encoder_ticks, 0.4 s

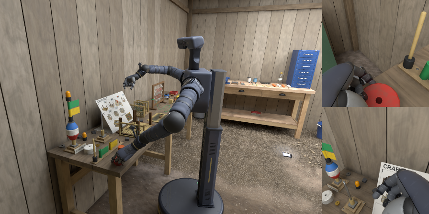R joints 99 65 -90 119 -103 47 -100, 539 -154 1134, 6 64 -77, 100 -9 0, 22, tips 15 21 125, 15 73 126, 6 44 74, -10 40 66, -22 39 60. L joints 48 70 -96 114 -7 -55 157, 486 334 800, 47 -36 -81, -61 -79 0, 48, tips 15 -2 125, 15 -86 125, 6 -44 73, -10 -40 65, -21 -39 59. Torso joints 717. Base. Camera 168 1302 1428, 7 -95 -29, -100 -8 2
3178,2792,1022,3399,877,2578,912,22,15,21,125,15,73,126,6,44,74,-10,40,66,-22,39,60,2593,2846,960,3347,1969,1417,3834,48,15,-2,125,15,-86,125,6,-44,73,-10,-40,65,-21,-39,59,717,0,0,2048

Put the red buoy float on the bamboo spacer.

3178,2792,1022,3399,878,2577,911,22,15,21,125,15,73,126,6,44,74,-10,40,66,-21,39,60,2627,2862,985,3406,2036,1373,3778,30,15,-22,124,16,-67,124,6,-44,69,-10,-40,61,-20,-40,55,717,0,0,2048
